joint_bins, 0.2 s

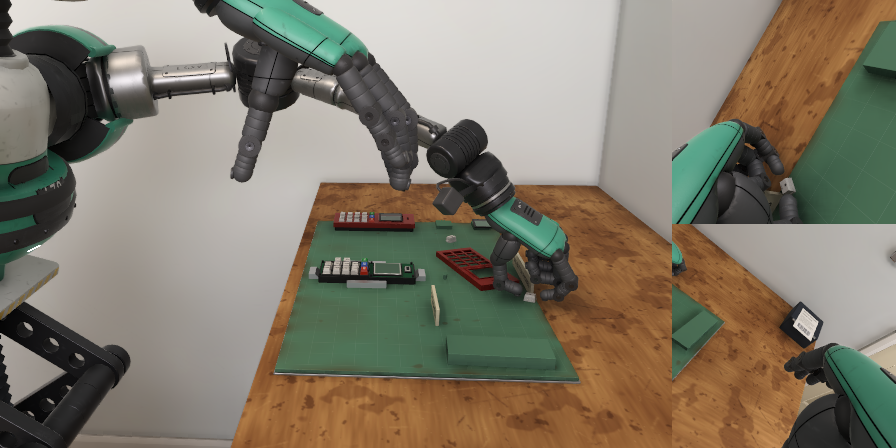R joints 6 121 34 119 102 -66 46, 496 -249 255, 0 0 -100, 100 0 0, 96, tips 15 -12 123, 21 106 124, 4 106 125, -13 107 122, -28 104 102. L joints 113 15 -117 57 85 -42 26, 743 73 8, 7 16 -99, -92 38 0, 11, tips 18 -28 106, 18 -65 108, 7 -44 74, -10 -40 66, -22 -39 60. Torso joints 149. Base. Camera 540 -726 365, -6 95 -31, 100 7 0

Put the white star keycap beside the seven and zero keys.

128 128 128 128 128 128 128 255 128 128 128 128 128 128 128 128 128 128 128 128 128 128 128 128 128 128 128 128 128 128 17 128 125 128 128 131 128 128 128 128 128 128 128 128 128 128 128 128 128 128
